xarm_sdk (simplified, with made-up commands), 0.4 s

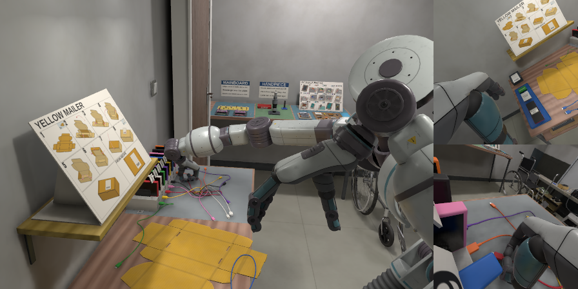R 841 -624 0, 16 -9 -98, -85 -52 -9, 0, tips 24 48 134, 28 66 136, 9 55 93. L 458 449 479, 0 0 -100, -100 0 0, 119, tips 21 14 152, 30 -130 154, 6 -130 154. Base. Camera 566 998 825, 7 -94 -35, -100 -8 2
right.set_servo_cartesian([841.0, -624.5, -0.1, -174.9, -8.9, -59.6])
right.set_gripper_position(0)
right.move_thumb(24.1, 48.3, 134.2)
right.move_index(27.6, 66.0, 135.9)
right.move_middle(8.7, 54.5, 92.7)
left.set_servo_cartesian([457.7, 449.2, 478.6, -180.0, 0.0, -89.7])
left.set_gripper_position(850)
left.move_thumb(21.4, 13.5, 151.9)
left.move_index(29.9, -129.6, 153.6)
left.move_middle(5.8, -130.1, 154.5)
base.move(0.0, 0.0, 0.0)

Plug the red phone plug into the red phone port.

right.set_servo_cartesian([841.4, -624.7, 19.0, -174.8, -8.9, -59.7])
right.move_thumb(26.0, 63.9, 125.2)
right.move_index(30.6, 51.6, 126.9)
right.move_middle(8.7, 54.0, 89.7)
left.set_servo_cartesian([457.7, 449.0, 478.9, -180.0, 0.1, -89.7])
base.move(0.0, -0.1, 0.0)
